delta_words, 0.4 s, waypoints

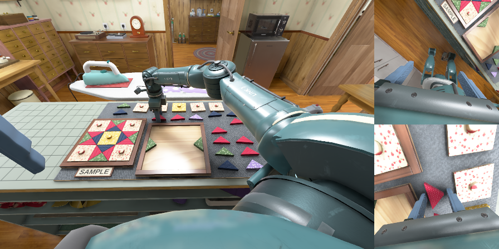R -140 447 541, 1 100 0, 0 0 100, 49. L -224 137 52, 0 100 0, 82 0 58, 110. Base. Head -35 43. Camera 469, 0 68 73, 100 0 0

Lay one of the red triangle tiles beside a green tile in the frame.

R right 0 close 14 L right 0 E501500
